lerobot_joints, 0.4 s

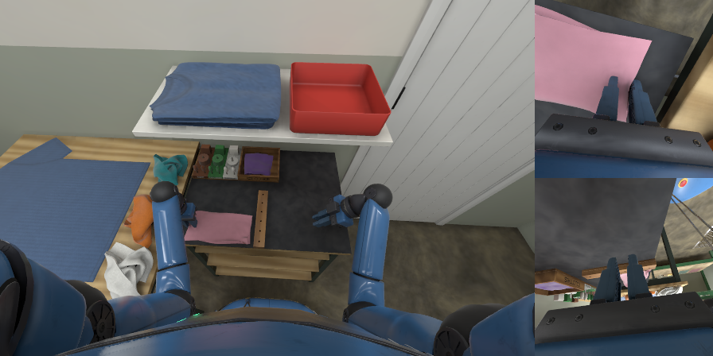R joints 12 2 110 41 -115 -85, 429 -157 90, 0 60 -80, -100 0 0, 15. L joints 19 3 104 4 -108 -15, 429 317 13, 0 -7 -100, -3 100 -7, 19. Torso joints 619. Head 3 54. Camera 102 4 795, 58 3 -81, 5 -100 0
{"right_j1.pos": 12.3, "right_j2.pos": 2.0, "right_j3.pos": 110.3, "right_j4.pos": 40.6, "right_j5.pos": -114.9, "right_j6.pos": -85.4, "right_grip.pos": 16, "left_j1.pos": 18.6, "left_j2.pos": 2.5, "left_j3.pos": 103.9, "left_j4.pos": 4.1, "left_j5.pos": -107.5, "left_j6.pos": -15.5, "left_grip.pos": 21, "t1.pos": 618.6, "pan.pos": 2.9, "tilt.pos": 54.4}

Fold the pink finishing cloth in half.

{"right_j1.pos": 12.3, "right_j2.pos": 2.1, "right_j3.pos": 110.2, "right_j4.pos": 40.6, "right_j5.pos": -114.9, "right_j6.pos": -85.4, "right_grip.pos": 16, "left_j1.pos": 19.5, "left_j2.pos": 2.6, "left_j3.pos": 103.2, "left_j4.pos": 7.1, "left_j5.pos": -107.8, "left_j6.pos": -15.5, "left_grip.pos": 13, "t1.pos": 618.4, "pan.pos": 3.1, "tilt.pos": 54.4}
